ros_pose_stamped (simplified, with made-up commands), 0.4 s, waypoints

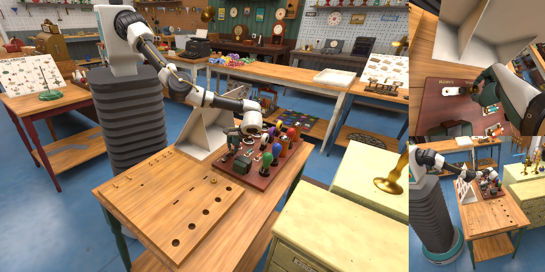R 310 -543 28, 0 0 -100, 15 99 0, 9, tips 11 30 124, 18 63 125, 7 45 70, -10 42 62, -22 41 56. Base. Camera -219 -1184 597, 43 74 -51, 87 -50 1
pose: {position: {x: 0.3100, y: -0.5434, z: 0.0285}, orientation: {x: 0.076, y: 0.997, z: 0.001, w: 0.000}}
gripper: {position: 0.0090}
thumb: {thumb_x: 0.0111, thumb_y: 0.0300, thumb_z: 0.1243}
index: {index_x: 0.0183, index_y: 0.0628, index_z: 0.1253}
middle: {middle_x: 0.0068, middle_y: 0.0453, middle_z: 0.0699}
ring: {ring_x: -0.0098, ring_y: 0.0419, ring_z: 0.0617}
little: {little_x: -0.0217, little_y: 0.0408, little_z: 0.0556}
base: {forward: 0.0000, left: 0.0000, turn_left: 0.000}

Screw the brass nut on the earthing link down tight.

pose: {position: {x: 0.3098, y: -0.5438, z: 0.0280}, orientation: {x: 0.076, y: 0.997, z: 0.001, w: 0.000}}
gripper: {position: 0.0143}
thumb: {thumb_x: 0.0168, thumb_y: 0.0260, thumb_z: 0.1243}
index: {index_x: 0.0146, index_y: 0.0671, index_z: 0.1253}
middle: {middle_x: 0.0068, middle_y: 0.0452, middle_z: 0.0700}
ring: {ring_x: -0.0099, ring_y: 0.0419, ring_z: 0.0619}
little: {little_x: -0.0210, little_y: 0.0408, little_z: 0.0549}
base: {forward: -0.0001, left: 0.0001, turn_left: 0.000}
